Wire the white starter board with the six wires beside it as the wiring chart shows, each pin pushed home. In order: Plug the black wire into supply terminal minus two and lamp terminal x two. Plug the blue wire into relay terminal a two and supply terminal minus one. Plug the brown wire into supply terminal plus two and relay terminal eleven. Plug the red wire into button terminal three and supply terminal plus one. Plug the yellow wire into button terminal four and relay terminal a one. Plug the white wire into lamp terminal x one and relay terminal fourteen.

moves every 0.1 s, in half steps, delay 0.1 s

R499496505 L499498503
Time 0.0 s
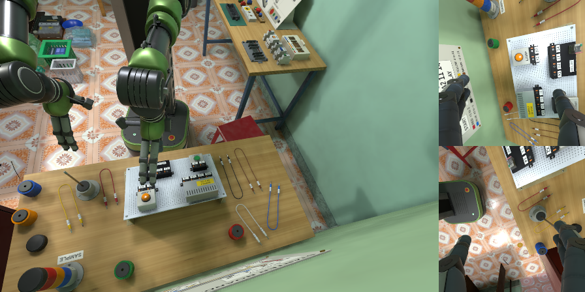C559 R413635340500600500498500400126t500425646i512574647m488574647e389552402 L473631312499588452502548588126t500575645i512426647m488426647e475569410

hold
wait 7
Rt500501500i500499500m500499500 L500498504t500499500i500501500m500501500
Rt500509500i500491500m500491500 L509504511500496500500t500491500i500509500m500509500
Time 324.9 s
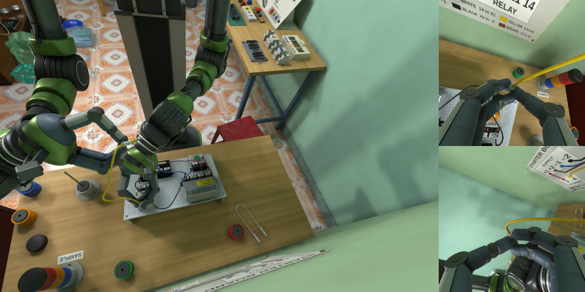C559 R469582298599508510497589454000t500493630i512509631m488505630e404611368 L465641287499574433409472470000t500506644i512490647m488499644e509619411

R536540470484512505500 L544468537511500515500
R554558462477518509500 L563452553514500520500
R567572463470522513500 L580438567517502525500
R572576472466524517500 L587430577517502529500
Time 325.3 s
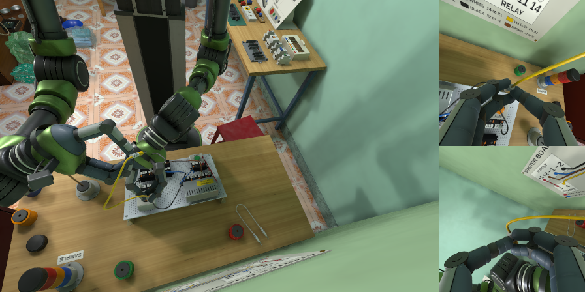C559 R474588293599511504493585448000t500493630i512509631m488505630e405611367 L471636291494577436411467469000t500506644i512490647m488499644e510619415

R569576483464524521500 L590424579517504534500
R567576488463522524500t500502499 L589422578518504536500
R568580486461518525500t500503499 L590416570519504537500i500518491
R570588480461512525500i500495497 L587414562520504539500
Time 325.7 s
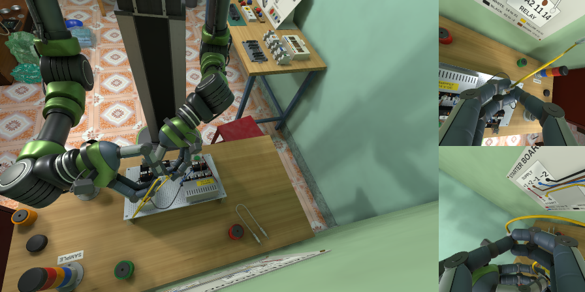C559 R486601288597520487476572434000t500493630i512509631m488505630e408611368 L486625304479580445417455466000t500506644i512490647m488499644e510619421

R575596486459506524500 L581410548520506542500
R579598500458500522500t500503498 L572408537521508543500
R581594527456494519500t500504497i500496498 L560406520519510544500
R576586551456490516500 L551406507518510543500
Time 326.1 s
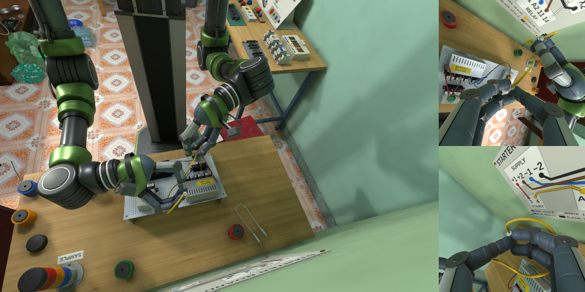C559 R498616285593529477464551422000t500493630i512509631m488505630e413610367 L499611312458579455429441463000t500506644i512490646m488499644e510619416

R566572570459488513500 L540410497517510541500
R553560575462486511500t500503498i500496498 L531416489515510538500
R540544569467486507500m500501500 L520428486514510531500t500488494
R530538559474488506500m500501500 L514438485511508526500t500487493i500514494m500508496
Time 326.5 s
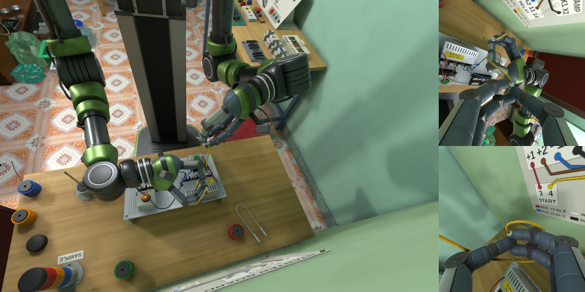C559 R510629294592531475466528410000t500494629i512509632m488504629e416611371 L506596313438570465442429459000t500504643i512492646m488499644e517618402

R521522543480490505500 L509458488508506518500i500508497m500509496
R513514530486494504500 L505470493505504513500
R504504519t500499499i500499498m500503500 L501482497502502508500
Rt500494500i500503499m500507501 Lt500487493
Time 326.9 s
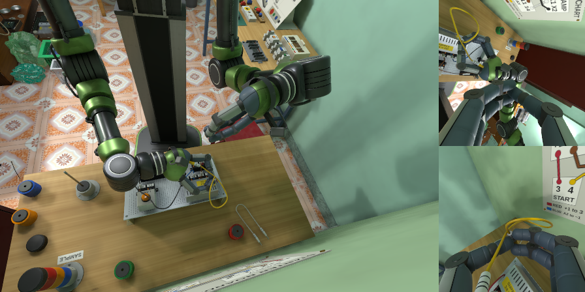C559 R515634302592531477471515405000t500494629i512509632m488505629e417612374 L508588310428564472450425458000t500503643i512497644m488498644e522616395

R499498505t500490500i500507499m500510501
Rt500490500m500509501 Lt500490495i500507497m500508497
Rt500494500 Lt500496498i500502499m500503499
Lt500503501i500497501m500498501
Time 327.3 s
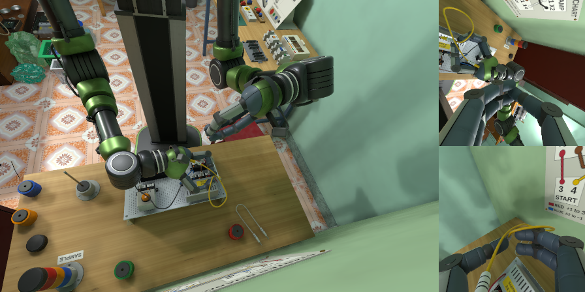C559 R515635303592531476471513405011t500485629i512514630m488513630e416612375 L508586310427562472451424458000t500503643i512497644m488498644e522615394

Lt500503501i500497501m500498501
Lm500498501
hold
R497496502
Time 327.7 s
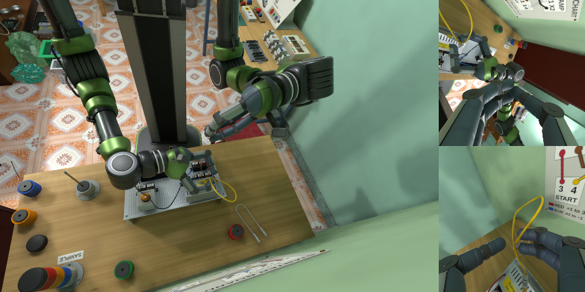C559 R515635303592531477471513405016t500483629i512516631m488516631e416612375 L508587310427562472451424458000t500506644i512495645m488497645e522615394

R486494504
R472492507
R446490515498500501500 Lt500499500
R422490520497500502500 Lt500493497i500505498m500505498
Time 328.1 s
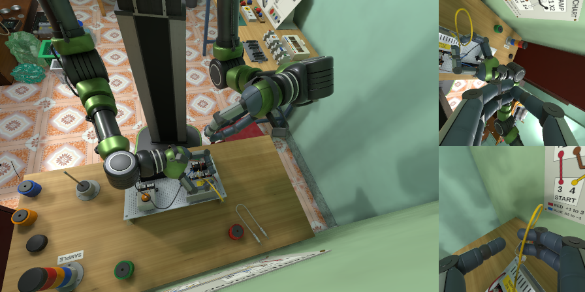C559 R513634303592531476471513405016t500483629i512516631m488516631e416613376 L508587310427562472451424458000t500506644i512494645m488496646e522615394

R400498523493502504500 Lt500486493i500510495m500511495
R388508526490504506500 Lt500492496i500506497m500507497
R390518525488506507500 Lt500500501i500500501m500501500
R399520522488506507500 Lt500502501i500498501m500499500
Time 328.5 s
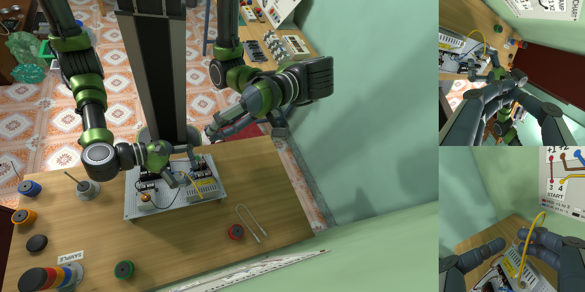C559 R499634307591532475470510405016t500483629i512516631m488516631e409616384 L508586310427562472451424458000t500503643i512496645m488497645e522615394

R416520519490504506500 Lt500502501m500499501
R433516516491502505500
R451512512493502504500 Li500501500
R467508507495502503500 Lt500499500m500501499
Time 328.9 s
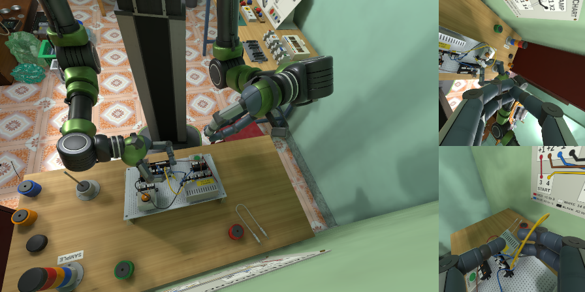C559 R484637310589534470467503405016t500483629i512516631m488516631e404618393 L508586310427562472451424458000t500505644i512494646m488496646e522615394

R482504506
hold
Lm500501500
hold
